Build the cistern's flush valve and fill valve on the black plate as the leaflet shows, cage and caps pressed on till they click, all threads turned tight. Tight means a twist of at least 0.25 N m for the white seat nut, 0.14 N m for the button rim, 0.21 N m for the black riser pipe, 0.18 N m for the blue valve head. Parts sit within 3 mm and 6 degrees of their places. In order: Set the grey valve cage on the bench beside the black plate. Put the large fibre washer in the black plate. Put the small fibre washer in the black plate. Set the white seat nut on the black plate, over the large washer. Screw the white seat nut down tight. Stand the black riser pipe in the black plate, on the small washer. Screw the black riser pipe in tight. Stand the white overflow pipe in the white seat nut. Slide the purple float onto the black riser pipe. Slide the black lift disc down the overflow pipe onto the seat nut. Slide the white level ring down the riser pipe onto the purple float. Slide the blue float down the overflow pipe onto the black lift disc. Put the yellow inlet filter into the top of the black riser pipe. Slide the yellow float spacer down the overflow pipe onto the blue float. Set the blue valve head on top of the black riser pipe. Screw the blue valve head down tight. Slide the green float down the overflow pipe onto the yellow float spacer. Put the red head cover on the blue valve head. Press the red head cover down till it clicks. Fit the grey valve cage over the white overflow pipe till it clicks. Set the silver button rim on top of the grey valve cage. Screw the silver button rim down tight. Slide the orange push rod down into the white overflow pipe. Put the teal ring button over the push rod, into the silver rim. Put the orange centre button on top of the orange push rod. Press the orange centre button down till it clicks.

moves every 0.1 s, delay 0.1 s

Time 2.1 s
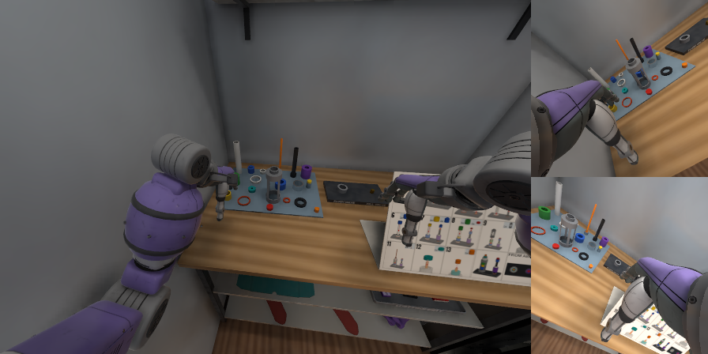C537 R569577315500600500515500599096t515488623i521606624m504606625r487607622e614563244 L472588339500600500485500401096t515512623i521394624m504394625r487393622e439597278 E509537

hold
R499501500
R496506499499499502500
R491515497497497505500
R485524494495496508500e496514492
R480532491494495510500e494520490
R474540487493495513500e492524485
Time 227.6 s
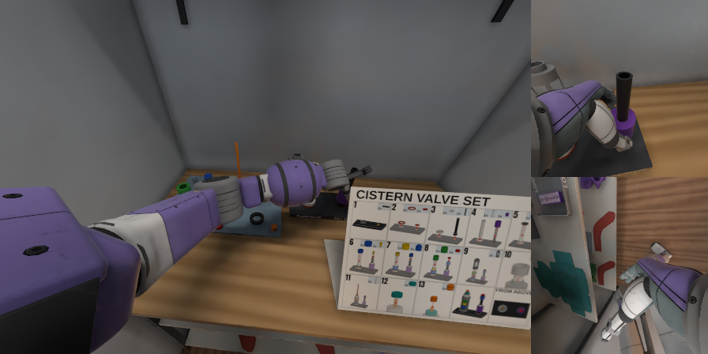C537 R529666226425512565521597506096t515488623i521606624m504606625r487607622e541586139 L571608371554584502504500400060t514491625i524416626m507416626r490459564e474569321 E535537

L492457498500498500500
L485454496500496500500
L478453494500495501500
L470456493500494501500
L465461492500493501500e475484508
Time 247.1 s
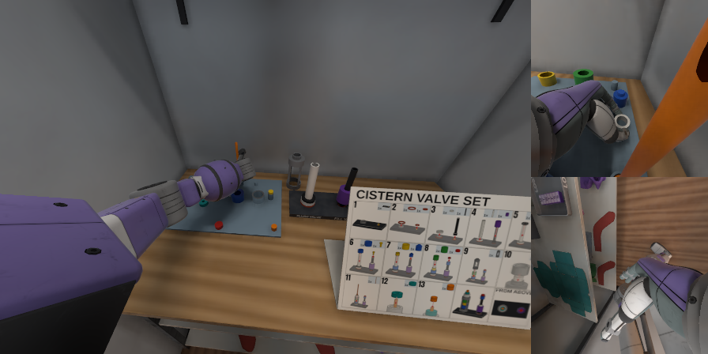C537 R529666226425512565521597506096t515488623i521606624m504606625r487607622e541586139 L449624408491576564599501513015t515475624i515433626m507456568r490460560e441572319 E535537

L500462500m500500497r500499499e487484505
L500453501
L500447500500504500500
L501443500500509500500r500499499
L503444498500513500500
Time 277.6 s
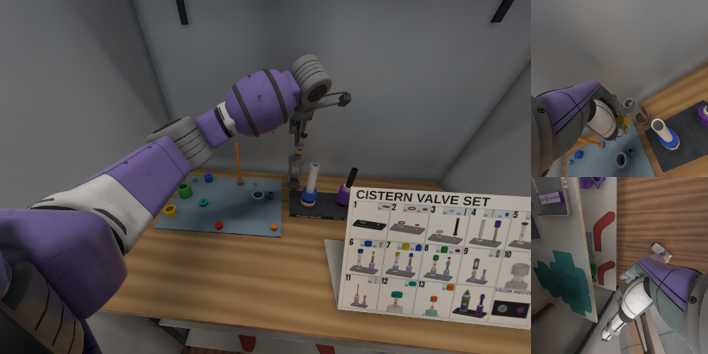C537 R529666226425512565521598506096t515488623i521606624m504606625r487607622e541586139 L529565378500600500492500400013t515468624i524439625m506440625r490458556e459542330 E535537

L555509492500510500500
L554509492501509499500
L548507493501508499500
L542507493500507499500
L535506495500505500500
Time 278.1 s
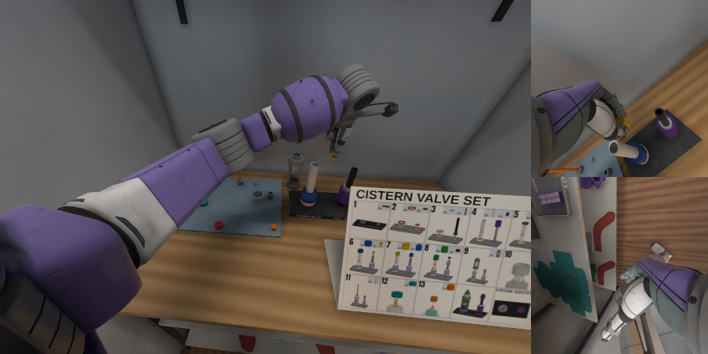C537 R529665226425512565521597506096t515488623i521606624m504606625r487607622e540586139 L556569374500600500475500403013t515468624i524439625m506440625r489457555e481541327 E535537

L526504496
L514501498
hold
hold
hold
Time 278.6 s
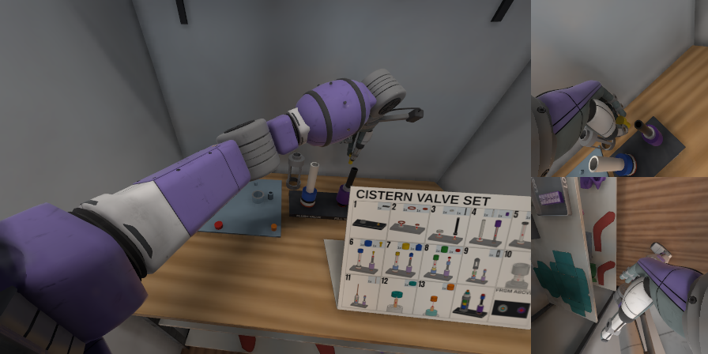C537 R529665226425512565521597506096t515488623i521606624m504606625r487607622e540586139 L567570372499600500471500404013t515468624i524439625m506440625r489457555e491540322 E535537

hold
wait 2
L505504498
L510507496
L512508495501501500500
L510506496
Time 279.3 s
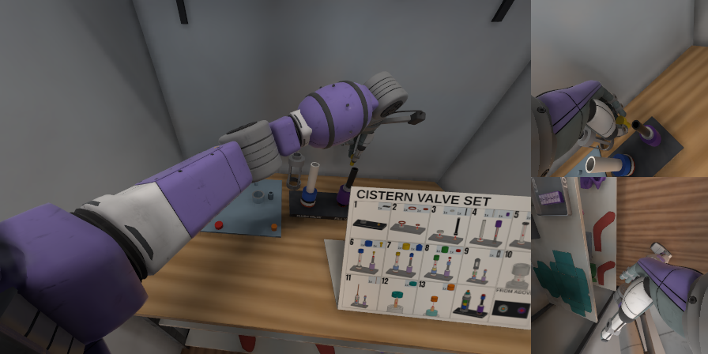C537 R529665226425512565521597506096t515488623i521606624m504606625r487607622e541586139 L569572371500600500471500404013t515468624i524439625m506440625r489457555e493540322 E535537

hold
Lt500490497i499505499
hold
L500500500
hold
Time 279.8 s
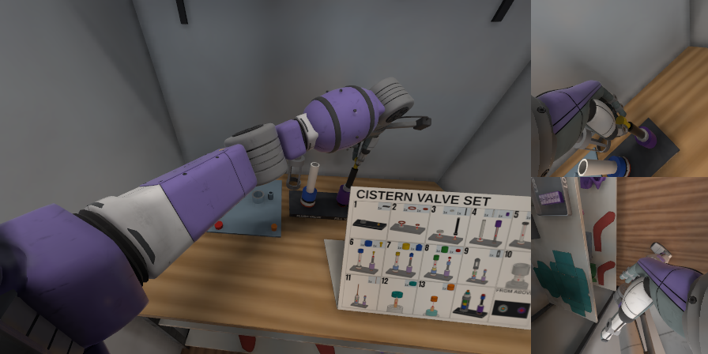C537 R529665226425512565521597506096t515488623i521606624m504606625r487607622e541586139 L572574370500600501470501405013t514468624i523439625m506440625r489457555e495541321 E535537

L500502500500500501500
L500504500
L501505500e501498500
L500505500500499500500
L500504500
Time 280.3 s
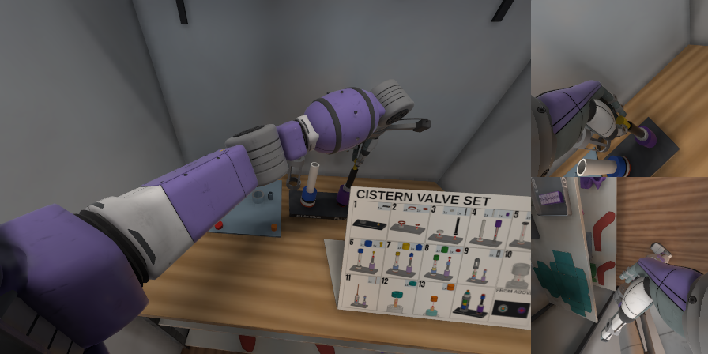C537 R529665226425512565521597506096t515488623i521606624m504606625r487607622e541586139 L572575370499600501470500405013t514468624i523439625m506440625r489457555e495541320 E535537

L500506500
L500506500
L500507500499500501500
L500500500500500500500
L500498500500500500500
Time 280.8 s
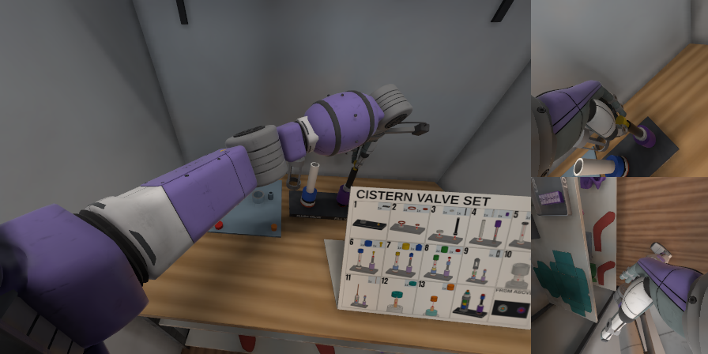C537 R529666226425512565521597506096t515488623i521606624m504606625r487607622e541586139 L572577370499600501471500404013t514468624i523439625m506440625r489457555e495542320 E535537

hold
hold
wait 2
L500499500t501487496i499507498m500506498r501500501
L500504500t503477491i498513496m500511495r501501502
L500509500t504467485i497518493m500516492
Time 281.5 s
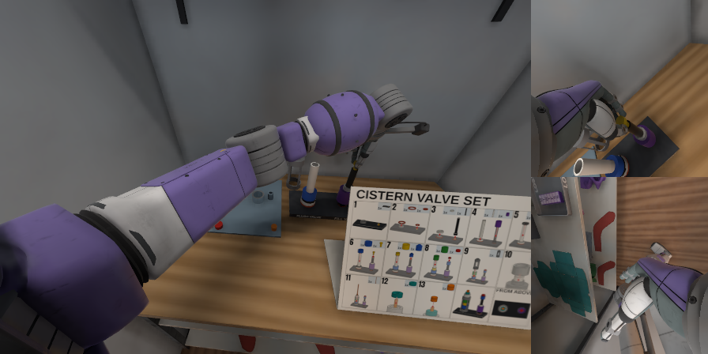C537 R529665226425512565521597506096t515488623i521606624m504606625r487607622e541586139 L572577370499600500471500404013t514468624i523439625m506440625r489457555e495541320 E535537

L500513500r499500500
L499516500t504467485i497518492m499516492r500499499
L499513500
L500509500t505467485i497518493
L499509500
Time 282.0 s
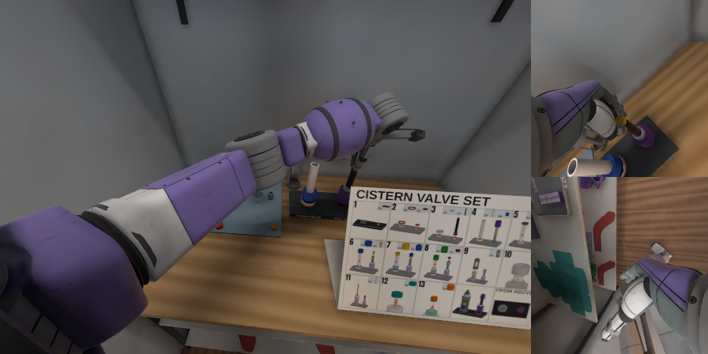C537 R529666226425512565521597506096t515488623i521606624m504606625r487607622e541586139 L572580370499600501471501404011t514467624i524441625m506441624r490457556e495544320 E535537

L499509500
L499510500
hold
hold
L500503500t503482494i498509497m500508497
L499505500499501501500t500500499i500501500m500501500
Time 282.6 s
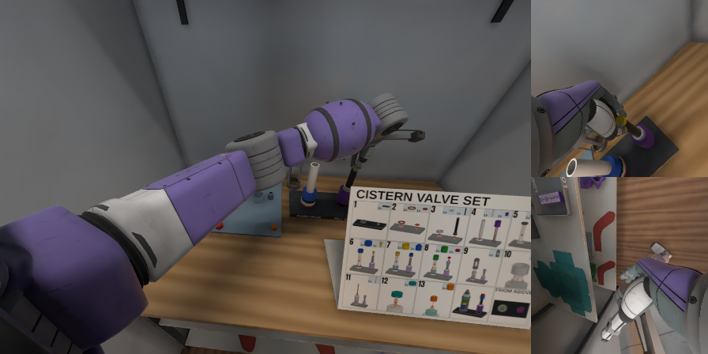C537 R529666226425512565521597506096t515488623i521606624m504606625r487607622e541586139 L572580371499600502471501404011t514467624i524441625m506441624r490457556e495544320 E535537

L499505500499502501500t500501500i500499500m500499500
Lt500501500i500498500m500498500
L499504500t500501500i500497500m500497501
Lt500501500i500497500m500496501
Lt500507500i500492500m500489502r500502504
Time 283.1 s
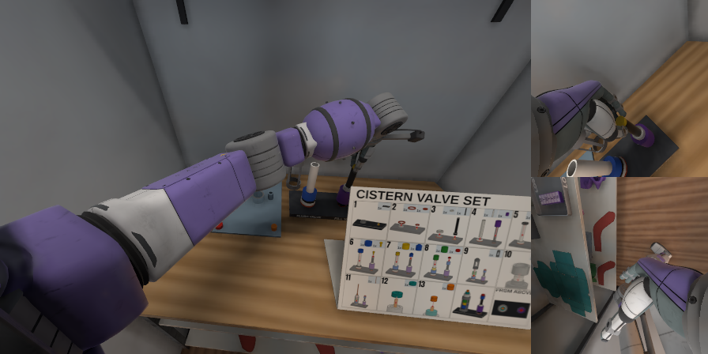C537 R529666226425512565521597506096t515488623i521606624m504606625r487607622e541586139 L572580370499600501469501405017t514471624i524438626m506440623r490457556e495544320 E535537

Lt501506500m500486502r500501505
Lt501504500m500491501r500501505
Lm500499500r500501505
L500494499t501493500i500506500m500505500r500502506
L500484499i500506500
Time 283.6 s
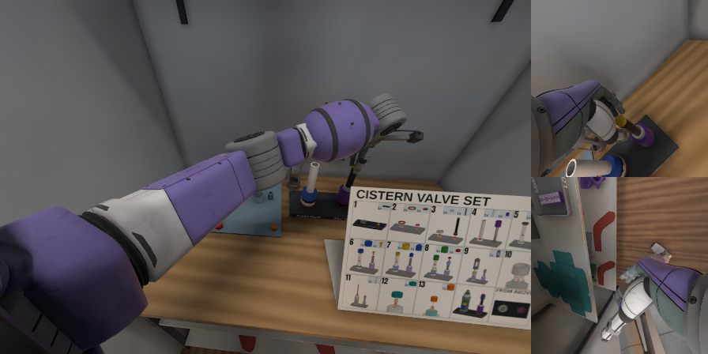C537 R529665226425512565521597506096t515488623i521606624m504606625r487607622e541586139 L572581370498600500469500405031t514476624i524431626m506429625r490459563e495544320 E535537

L500481500500500499500i500506500m500505500
L500490502499500498500t500496500i500506500m500505500
Lt500497500i500506500m500505500
Lt500496500i500506500m500505500
L500501500t500496500i500506500m500505500
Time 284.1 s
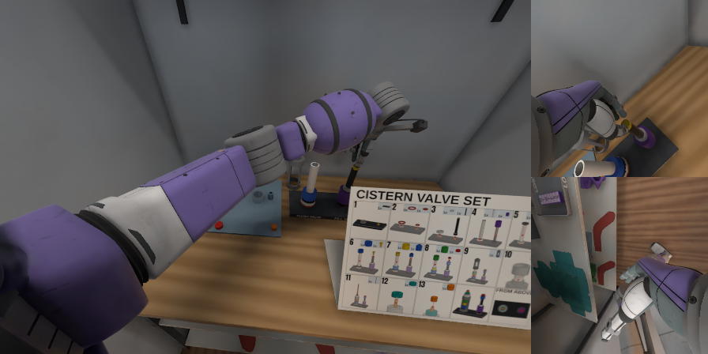C537 R529666226425512565521597506096t515488623i521606624m504606625r487607622e541586139 L572576371500600500469500405014t515468624i524441626m506437625r490460566e495542321 E535537

Lt500496500i500506500m500505500
Lt500496500i500506500m500505500
Lt500496500m500505500
Lt500495500i500503499m500505500
L500502500t500495500m500505500
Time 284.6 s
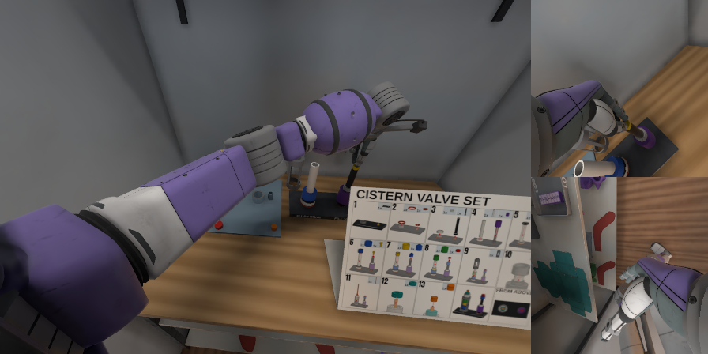C537 R529666226425512565521597506096t515488623i521606624m504606625r487607622e541586139 L572576371500600500469500405000t515462624i524449626m506445625r490460566e495542321 E535537

L500505500m500502500
L500507499t500495498i499502499m500502499r500500499
L499509498t501491496i498505498m500503498r500500497
L499511498t501486494i498508497m500506497
L499511497r500500497
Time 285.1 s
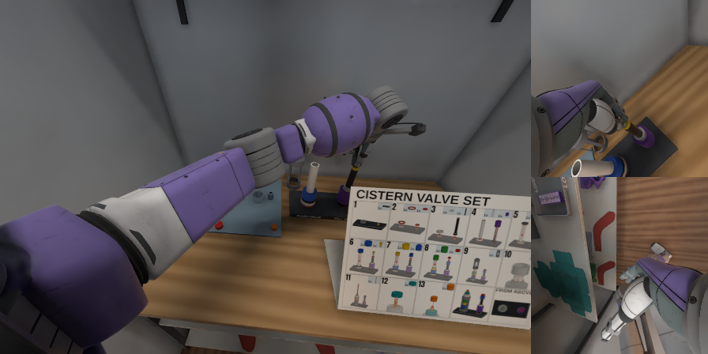C537 R529666226425512565521597506096t515488623i521606624m504606625r487607622e541586139 L572577370501600500469500405000t515457624i523450625m506449624r490460565e494543321 E535537

L499512496t502488496r500500497
Lr500500497
Lr500500497
Lr500500497
hold
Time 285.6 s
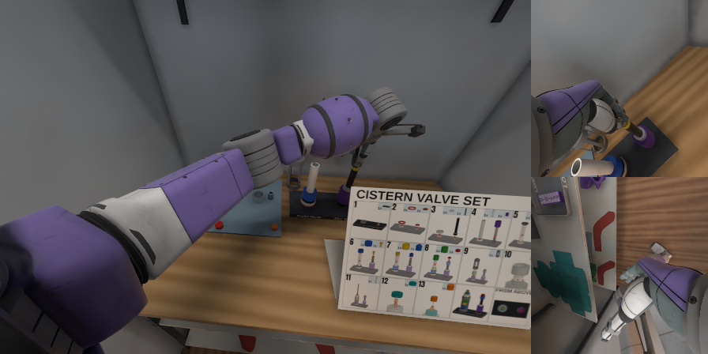C537 R529666226425512565521597506096t515488623i521606624m504606625r487607622e541586139 L572577370501600501469501405000t515456623i524450625m506449624r490460560e493544321 E535537

L501501500500500500500t501491496i498504498m499503498
L500503498499500501500t501500499i499498500m500497500r500500503
L500500498t500510501i500490501m500490501r500500506
L500493498t500513501i501486501m500488501r500501506
L500490499499501501500i501487500r500500505
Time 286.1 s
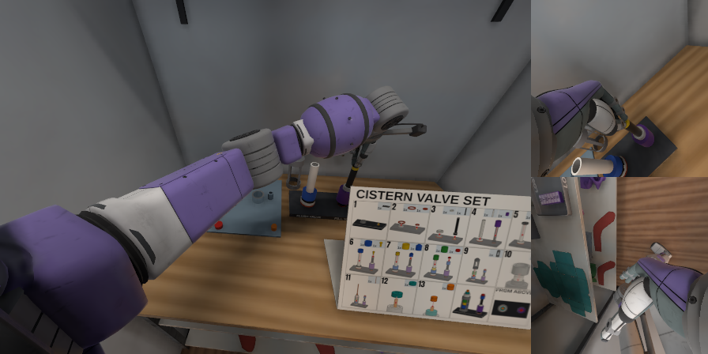C537 R529665226425512565521597506096t515488623i521606624m504606625r487607622e541586139 L572577369501600500469500405001t515460624i524445625m506443625r490460563e493544321 E535537

Li500493499
Li499498500
Li499501500
hold
L499496500
L497487501
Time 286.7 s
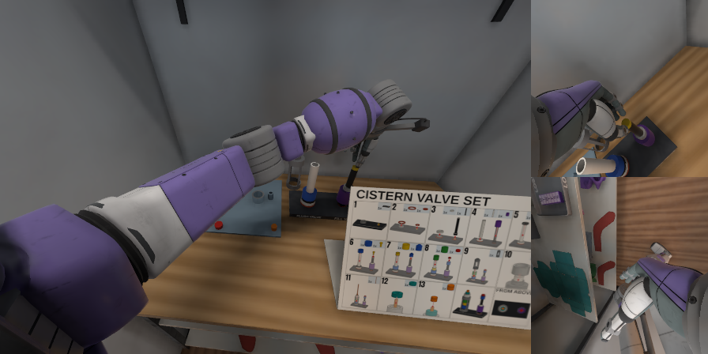C537 R529665226425512565521597506096t515488623i521606624m504606625r487607622e541586139 L572575369500600500468500405018t515469624i524437625m506437625r490460566e494542321 E535537

L490482502500497499500
L482485503500492498500
L475491504499488497500
L473495504499486496500
L473497504499487496500
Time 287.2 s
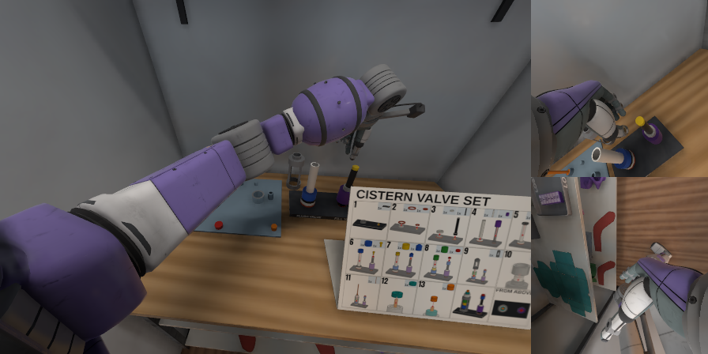C537 R529666226425512565521597506096t515488623i521606624m504606625r487607622e541586139 L564568370504600499480500402018t515469624i524437625m506437625r490460566e489541324 E535537

L475499504499490498500
L481499503499494499500
L490500502500498500500
hold
hold
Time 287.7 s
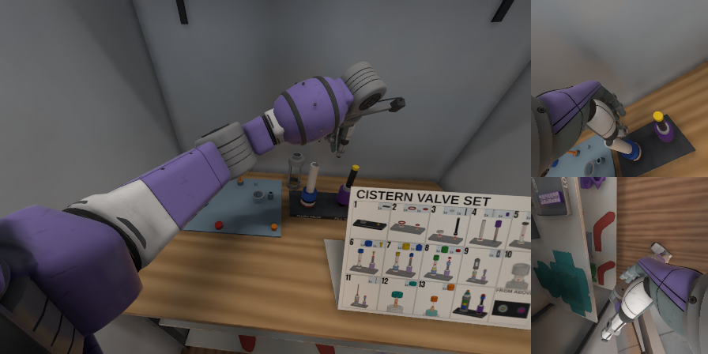C537 R529665226425512565521597506096t515488623i521606624m504606625r487607622e541586139 L554567372507600500493500400018t515469624i524437625m506437625r490460566e480543327 E535537

hold
hold
hold
B500496504
B500490512
B500482521
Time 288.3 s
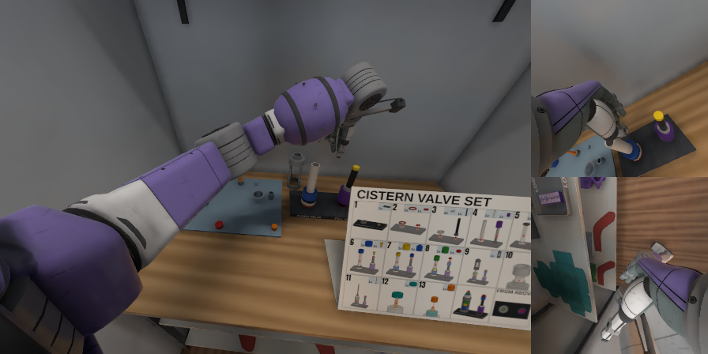C537 R529665225425513565522597506096t515488623i521606624m504606625r487607622e540586139 L555567372507600499492500400018t515469624i524437625m506437625r490460566e481543327 E535537

B500476528
B500470534
B500467538
B500465540
B500466539
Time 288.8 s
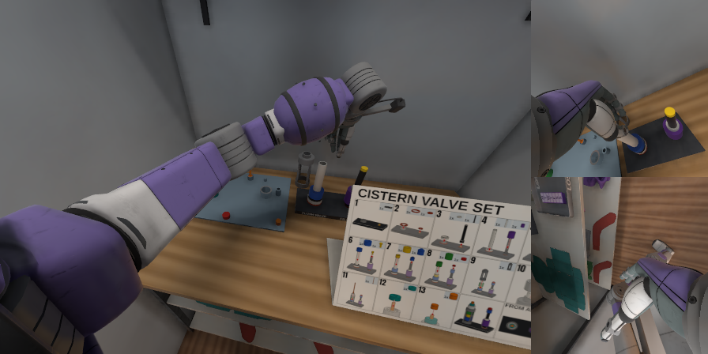C537 R529666226425512565521597506096t515488623i521606624m504606625r487607622e538586139 L555567372507600500492500400018t515469624i524437625m506437625r490460566e480543328 E535537

B500467538
B500471534
B499475529
B499482522
B500489513
